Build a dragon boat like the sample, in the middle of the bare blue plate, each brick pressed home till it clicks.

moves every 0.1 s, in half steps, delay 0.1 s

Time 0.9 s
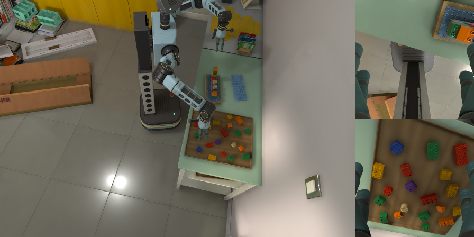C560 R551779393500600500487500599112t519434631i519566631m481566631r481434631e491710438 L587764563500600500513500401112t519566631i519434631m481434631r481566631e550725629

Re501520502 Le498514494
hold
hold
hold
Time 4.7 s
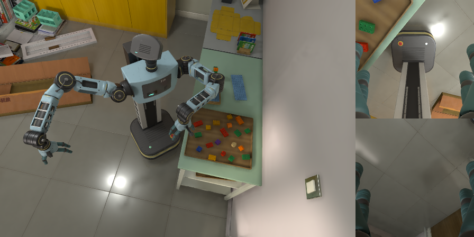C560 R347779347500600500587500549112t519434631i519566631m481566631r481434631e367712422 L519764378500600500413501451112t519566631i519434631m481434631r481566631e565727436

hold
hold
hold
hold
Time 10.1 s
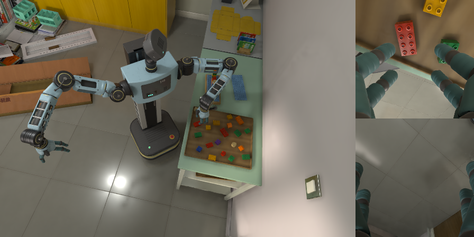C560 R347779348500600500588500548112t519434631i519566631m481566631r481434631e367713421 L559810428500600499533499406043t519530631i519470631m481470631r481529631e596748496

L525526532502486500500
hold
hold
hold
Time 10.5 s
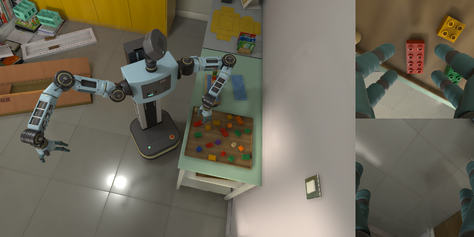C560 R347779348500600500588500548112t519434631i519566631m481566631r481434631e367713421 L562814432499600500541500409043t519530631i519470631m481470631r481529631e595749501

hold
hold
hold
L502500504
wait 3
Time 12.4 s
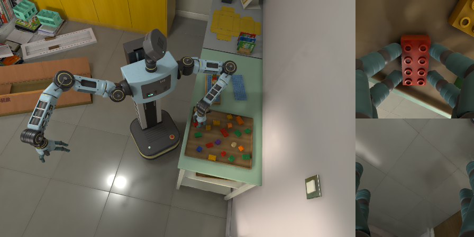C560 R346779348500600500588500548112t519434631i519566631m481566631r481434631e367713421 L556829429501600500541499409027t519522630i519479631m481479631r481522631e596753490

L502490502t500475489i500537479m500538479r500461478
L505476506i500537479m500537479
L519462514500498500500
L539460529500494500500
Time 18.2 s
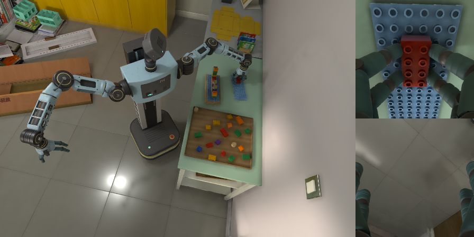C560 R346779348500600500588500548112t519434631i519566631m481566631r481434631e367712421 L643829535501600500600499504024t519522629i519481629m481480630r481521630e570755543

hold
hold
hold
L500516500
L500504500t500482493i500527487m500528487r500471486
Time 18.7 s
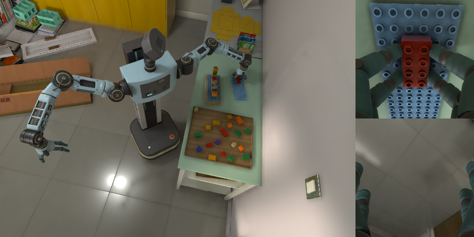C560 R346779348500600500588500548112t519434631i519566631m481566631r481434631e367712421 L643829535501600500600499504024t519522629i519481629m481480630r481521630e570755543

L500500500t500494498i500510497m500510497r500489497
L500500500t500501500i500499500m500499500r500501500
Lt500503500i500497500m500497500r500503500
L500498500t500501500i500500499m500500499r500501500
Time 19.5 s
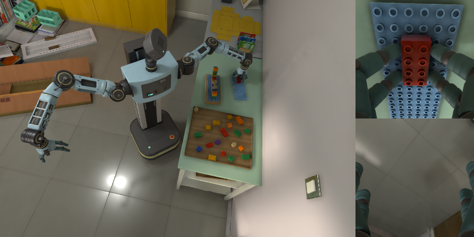C560 R347779348500600500588500548112t519434631i519566631m481566631r481434631e367712421 L643824534500600500600500504030t519524629i519478629m481477629r481524630e569753544

L492448436500492500500e494494505
L489460405500488500500t500500501i500498501m500498501r500502500e504496498
L487476377500484500500t500502501i500496501m500496501e515494489
L485488361500482502500i500496501m500496501r500503500e524494480
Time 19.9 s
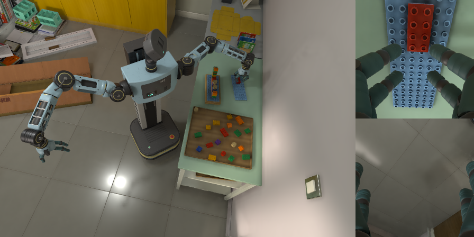C560 R347779348500600500588500548112t519434631i519566631m481566631r481434631e367713421 L641818522500600500600500510031t519524630i519477630m481476630r481525630e569752544

L485496355498480502500t500502501i500497501m500497501r500502501e535496471
L485500353498480502500i500498501e543498462
L485500353498478500500t500501501e544500458
L485500353500478500500
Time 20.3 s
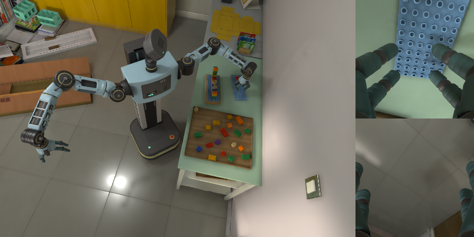C560 R347779348500600500588500548112t519434631i519566631m481566631r481434631e367713421 L639818498500600500598500521036t519527631i519474631m481474631r481527631e576751538

L483500353500478500500
L483502353498480500500
L483502353498480500500
L485502355498480500500
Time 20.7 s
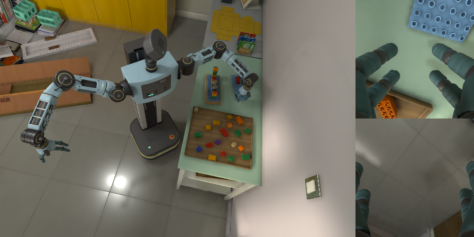C560 R347779348500600500588500548112t519434631i519566631m481566631r481434631e367713421 L637818474500600500595500533037t519527631i519473631m481473631r481527631e584751528

L485500359498480500500
L484500365498482500500
L485500381498484500500
L487500401500488500500
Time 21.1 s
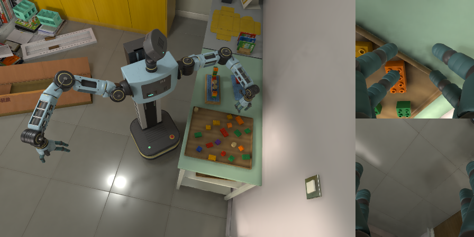C560 R347779348500600500588500548112t519434631i519566631m481566631r481434631e367713421 L634818451499600500591500542037t519527631i519473631m481473631r481527631e592750513

L491500428500492500500
L494500452
hold
L499500490
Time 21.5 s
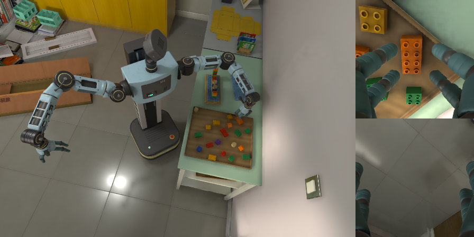C560 R347779348500600500588500548112t519434631i519566631m481566631r481434631e367713421 L633819441499600501589500546037t519527631i519473631m481473631r481527631e594750506

hold
hold
hold
L500504496
L501512490
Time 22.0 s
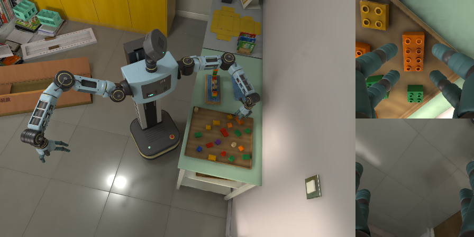C560 R347779348500600500588500548112t519434631i519566631m481566631r481434631e367713421 L633819441499600500589500546037t519527631i519473631m481473631r481527631e594750505

L503526484498498498500e506498481
L505538484
L505544488
L502546496
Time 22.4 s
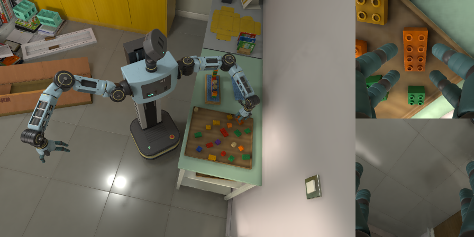C560 R347779348500600500588500548112t519434631i519566631m481566631r481434631e367713421 L634825438500600500589500546037t519527631i519473631m481473631r481527631e595750502

L500536500
L500526502
L500514502
L500506500
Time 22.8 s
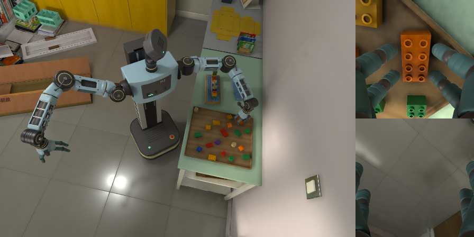C560 R347779348500600500588500548112t519434631i519566631m481566631r481434631e367713421 L634829438500600500589500546037t519527631i519473631m481473631r481527631e595751500

hold
Lt500494500i500505500m500505500r500495500
hold
Lt500494500r500495500
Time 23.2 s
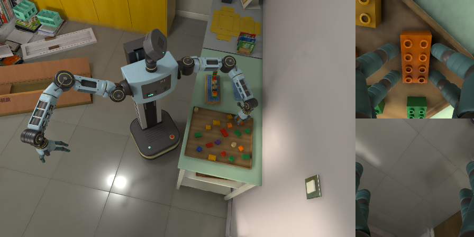C560 R347779348500600500588500548112t519434631i519566631m481566631r481434631e367713421 L634829437500600499589500546030t519523631i519476631m481476631r481524631e595752500

Lt500499500i500501500m500505500r500495500
Lt500494498i500508498m500507498r500492498
Lt500484494i500523491m500522491r500478491
Lt500476489i500535483m500534483r500466482
Lt500476489i500535482m500535482r500466482
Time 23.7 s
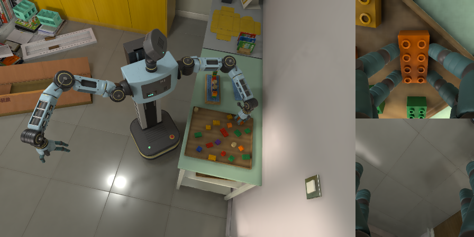C560 R347779348500600500588500548112t519434631i519566631m481566631r481434631e367713421 L634829437500600499589500546025t519520630i519478631m481479631r481520631e595752500

L498498502t500477490
L498486502i500535482
L499474506
L502462524500502500500
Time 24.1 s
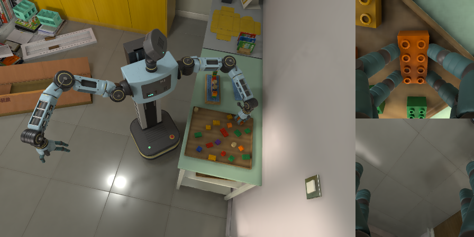C560 R347779348500600500588500548112t519434631i519566631m481566631r481434631e367713421 L634828438500600499589500546025t519519630i519478631m481479631r481520630e595751501

L504460546500506500500
L509466581500512500500
L512474609500518500500
L514482631500520500500
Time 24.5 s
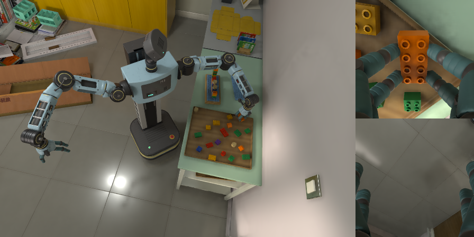C560 R347779348500600500588500548112t519434631i519566631m481566631r481434631e367713421 L635823445500600499590500543025t519519630i519478631m481479631r481520630e593750510

L515490641500522500500
L515494643500524500500
L515494645502526500500e451504581
L515494645502526500500e449508577
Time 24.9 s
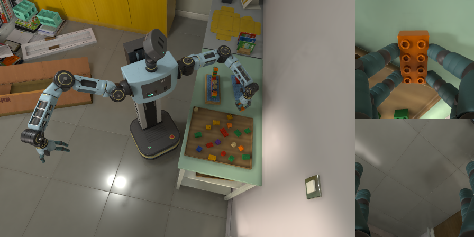C560 R347779348500600500588500548112t519434631i519566631m481566631r481434631e367713421 L638821471501600499596500529025t519519630i519478631m481479631r481520630e586750526

L515496645502524500500e448510569
L515496645500524500500
L515498645500524500500
L515498639502524500500
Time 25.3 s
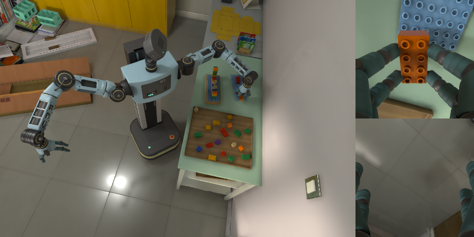C560 R347779348500600500588500548112t519434631i519566631m481566631r481434631e367713421 L640820491501600499599500517025t519519630i519478631m481479631r481520630e577751536

L514500629502522500500
L512504609502518500500e472506525
L508508588502512500500
L505514558502508500500
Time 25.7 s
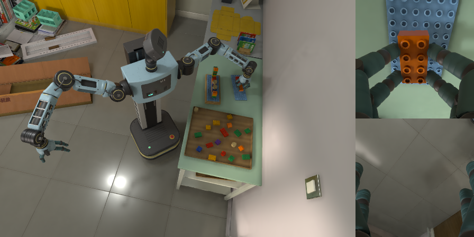C560 R347779348500600500588500548112t519434631i519566631m481566631r481434631e367713421 L642820512500600499600500505025t519519630i519478631m481479631r481520630e572752541

L503518532
L501518512
L500514504
L500508500
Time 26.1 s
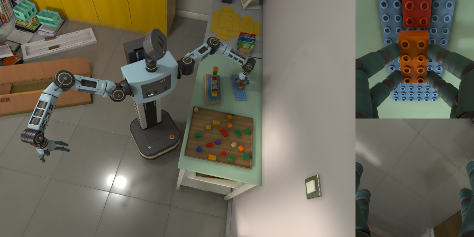C560 R347779348500600500588500548112t519434631i519566631m481566631r481434631e367713421 L643823517500600499600500503025t519519630i519478631m481479631r481520630e572752542

hold
hold
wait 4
L498500498
hold
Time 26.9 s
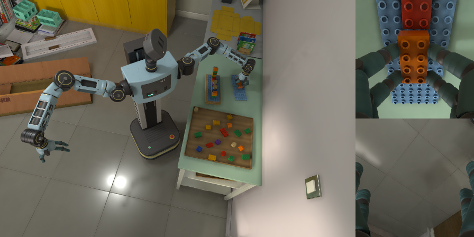C560 R347779348500600500588500548112t519434631i519566631m481566631r481434631e367713421 L643824517500600500600500503025t519519630i519478631m481479631r481520630e572752541

hold
hold
L502500500498502502500
L506502497498504504500
L506506497t500478491i500536481m500535481
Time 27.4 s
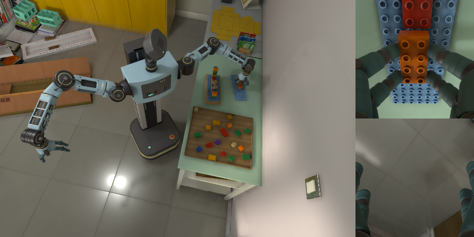C560 R347779348500600500588500548112t519434631i519566631m481566631r481434631e367713421 L643824517500600499600500502025t519519630i519478631m481479631r481520630e573752541

L504512500
L500514500
L498516502
L498514502
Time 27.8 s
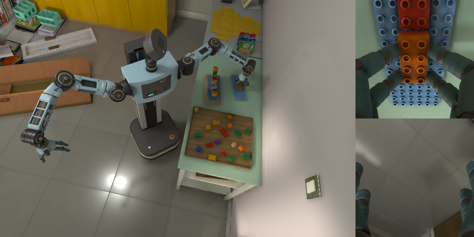C560 R347779348500600500588500548112t519434631i519566631m481566631r481434631e367713421 L643826517498600499600502501025t519519630i519478630m481479630r481520631e574752540

L500512502
L500510502
L500510502
L500510500
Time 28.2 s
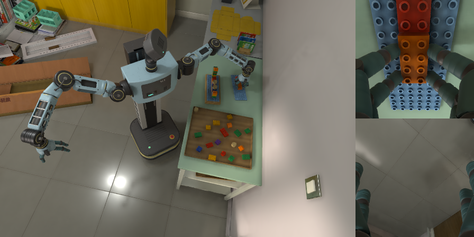C560 R347779348500600500588500548112t519434631i519566631m481566631r481434631e367713421 L643828517498600499600502501025t519519630i519478630m481479630r481520631e574752540

L498510500
hold
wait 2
L500500500m500535481r500466482
L500494502
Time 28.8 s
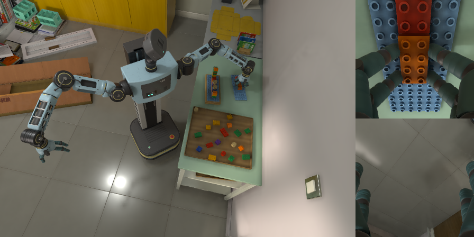C560 R346779348500600500588500548112t519434631i519566631m481566631r481434631e367713421 L643828517499600499600501501025t519519630i519478630m481479630r481520631e574752540

hold
hold
L498500500
L498504500
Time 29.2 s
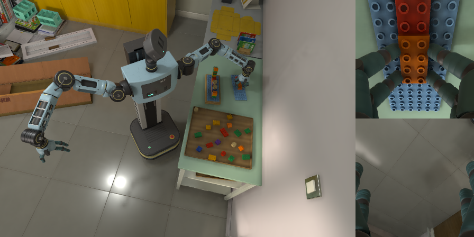C560 R347779348500600500588500548112t519434631i519566631m481566631r481434631e367713421 L644828517499600499600501501025t519519630i519478630m481479630r481520631e574752540

L498508500
L500510500
hold
hold
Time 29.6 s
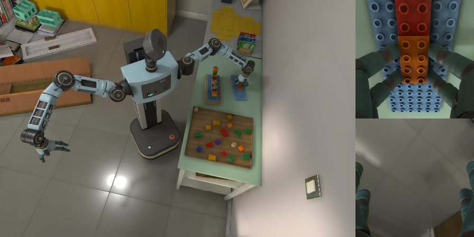C560 R346779348500600500588500548112t519434631i519566631m481566631r481434631e367713421 L643829517499600499600501501025t519519630i519478630m481479630r481520631e574752540

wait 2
L500514500
L500522500
L500528500
L500534500
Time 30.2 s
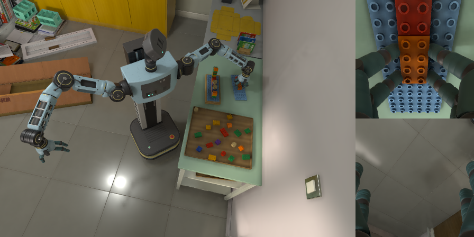C560 R346779348500600500588500548112t519434631i519566631m481566631r481434631e367713421 L643830517499600499600501501024t519520630i519479630m481479630r481520631e575752539

L500530500t500476489i500535482m500534482r500465481
hold
Lt500475488i500536481m500535481r500464480
Lt500474488i500537480m500536480r500463479
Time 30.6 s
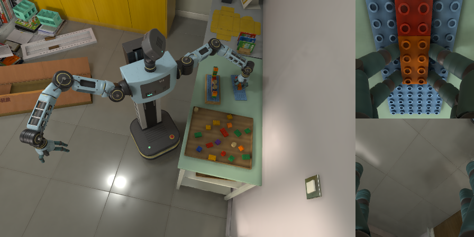C560 R346779348500600500588500548112t519434631i519566631m481566631r481434631e367713421 L643830517500600499600500501024t519520630i519479630m481480630r481520630e575752539

Lm500537480
hold
L500522502
L500508502m500537479r500462478e496508504
L500502500t500486495i500521492m500520492r500479492
L500498500t500500499i500501500m500500499r500499500
L500498500t500502500i500498500m500498500r500502500
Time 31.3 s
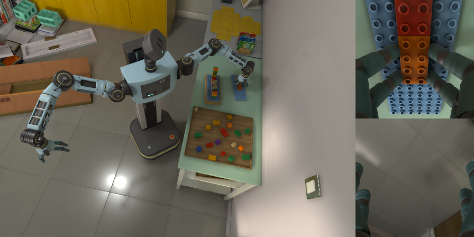C560 R346779348500600500588500548112t519434631i519566631m481566631r481434631e367713421 L643830517499600499600501501025t519520630i519478630m481479630r481520630e574753540

Lt500504500i500497500m500497500r500504500
L500492500t500507501i500494500m500495501r500507500
L500480500t500507501i500493500m500493501r500507500
L498464496i500496501m500495501
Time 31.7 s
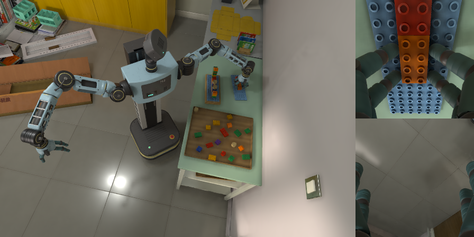C560 R347779348500600500588500548112t519434631i519566631m481566631r481434631e367713421 L643829517499600499600501501036t519526630i519473630m481474631r481526631e574753540

L493450487r500502500
L483448465500496500500
L472454436500492500500
L462466409500486500500e496498502
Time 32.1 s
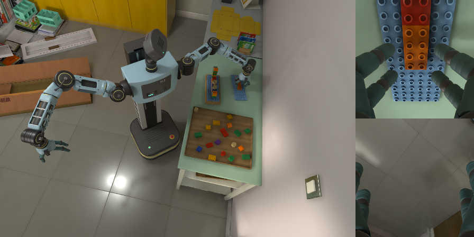C560 R347779348500600500588500548112t519434631i519566631m481566631r481434631e367713421 L641820513499600499600501503042t519529631i519470631m481471631r481529631e572751541

L452478390500484502500e506498495
L447488378500482500500e515502487
L444496375500482502500e522500480
L444500373500480500500e528500473
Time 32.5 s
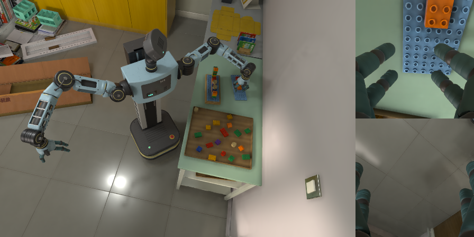C560 R347779348500600500588500548112t519434631i519566631m481566631r481434631e367713421 L633818494499600500599501512042t519529631i519470631m481471631r481529631e574751540

L444502371498480500500e535500465
L444502371498480500500e539496460
L444502371498482500500e544498450
L444502373498482500500
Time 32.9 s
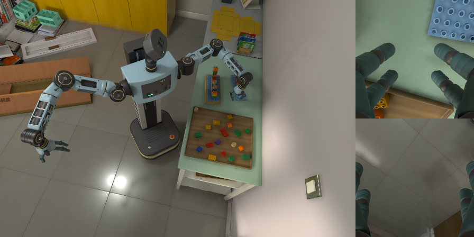C560 R347779348500600500588500548112t519434631i519566631m481566631r481434631e367713421 L626818476500600500598500522042t519529631i519470631m481471631r481529631e580751534

L444500373500482500500
L444500373500480500500
L444500373500480502500
L444500373498480502500
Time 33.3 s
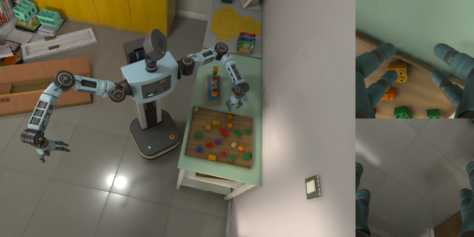C560 R347779348500600500588500548112t519434631i519566631m481566631r481434631e367713421 L617818455500600500595500532042t519529631i519470631m481471631r481529631e588750522

L444500373498480500500
L445500377498482500500
L447500382498482500500e531494399
L452500394498484500500
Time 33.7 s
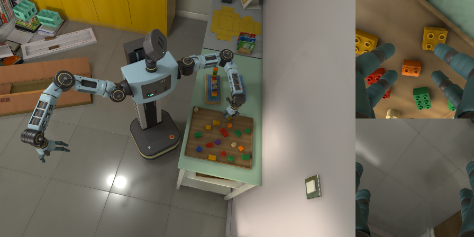C560 R347779348500600500588500548112t519434631i519566631m481566631r481434631e367713421 L608818434500600500591500543042t519529631i519470631m481471631r481529631e594750506

L460500409498488500500
L468500431498492500500
L478500452
L487500471
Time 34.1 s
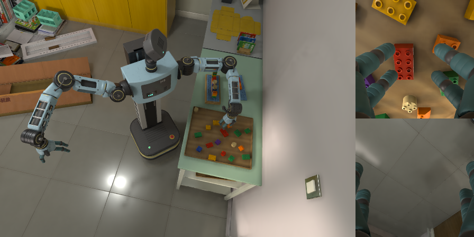C560 R347779348500600500588500548112t519434631i519566631m481566631r481434631e367713421 L601818419500600500587500549042t519529631i519470631m481471631r481529631e596749494

hold
hold
hold
hold
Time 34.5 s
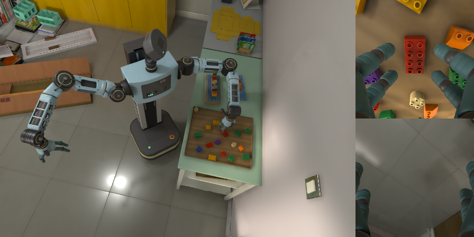C560 R347779348500600500588500548112t519434631i519566631m481566631r481434631e367713421 L600818416500600499587501549042t519529631i519470631m481471631r481529631e596749492

hold
hold
L500498504
hold
hold
L500500504
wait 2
L504506496
L505514489502498500500
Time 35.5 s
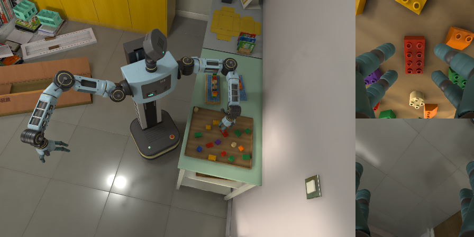C560 R347779348500600500588500548112t519434631i519566631m481566631r481434631e367713421 L600818417500600499587501549042t519529631i519470631m481471631r481529631e596750492

L509528483
L509542483502498498500
L509548487
L505548493t500494501i500507500m500506500r500495501
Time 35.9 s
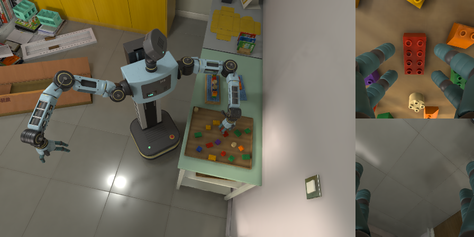C560 R347779348500600500588500548112t519434631i519566631m481566631r481434631e367713421 L602824414500600501587500550042t519529631i519470631m481471631r481529631e596751488

L504538498t500497500i500504499m500504499r500497500
L500528500t500489497i500518495m500518495r500483496
L500516502t500494500i500506500m500505500r500495500
Li500500501m500500501r500500501
